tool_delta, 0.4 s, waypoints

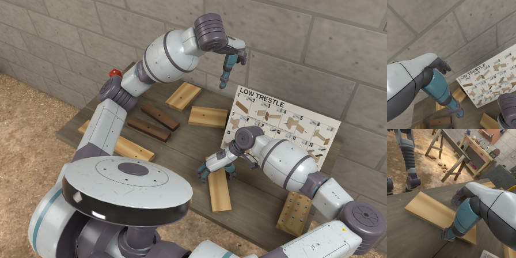R 47 1170 716, 0 100 0, -100 0 -8, 94, tips 22 1 154, 30 115 155, 6 115 155. L 101 774 901, 0 100 0, -52 0 -86, 119, tips 22 14 152, 30 -130 154, 6 -130 154. Base. Camera 1222, -3 77 64, 100 4 0

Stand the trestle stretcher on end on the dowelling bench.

R500500536500500500499t500500500i500499500m500499500 L500500500 B500500500
